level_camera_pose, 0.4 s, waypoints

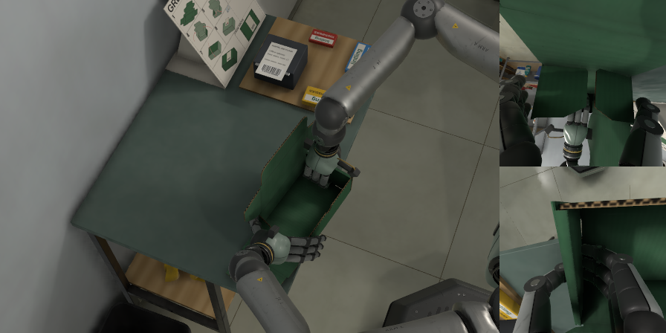R 108 1548 884, -2 100 8, -55 6 -83, 3, tips 0 -16 143, 23 6 144, 0 5 145, -23 4 144. L 13 1528 717, 38 64 67, -88 2 48, 126, tips 0 90 136, 23 -87 138, 0 -89 138, -23 -88 138. Base. Camera 2371, -4 86 51, 100 5 0
R527887471498600508445506417003t500500500i500500500m500500500r500500500 L503882429538564567412502548126t500500500i500500500m500500500r500500500 B500500500

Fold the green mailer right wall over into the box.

R527890471498600508445506417000t500524488i500491496m500488494r500489495 L501880427538564567412502548126
